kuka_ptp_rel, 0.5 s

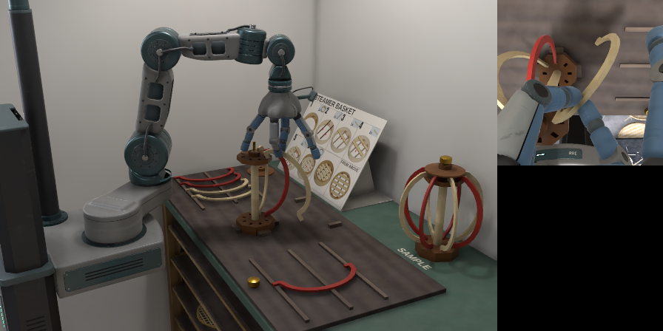R joints -34 63 4 95 0 81 111, 497 -68 252, 0 0 -100, -76 -65 0, 2, tips 0 -12 157, 98 0 156, 0 9 157, -97 0 156. Torso joints 571. Base. Camera -287 -1317 753, 45 82 -35, 87 -49 -2

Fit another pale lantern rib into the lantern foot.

PTP_REL {A1 -1.71, A2 0.45, A3 -1.26, A4 3.17, A5 4.55, A6 -4.52, A7 -3.15}
GRIP(0.0)
SET_thumb({thumb_x 0.0, thumb_y -3.2, thumb_z 2.1})
SET_index({index_x 12.1, index_y 0.0, index_z -6.1})
SET_middle({middle_x 0.0, middle_y 4.5, middle_z 2.9})
SET_ring({ring_x -12.5, ring_y 0.0, ring_z -6.4})
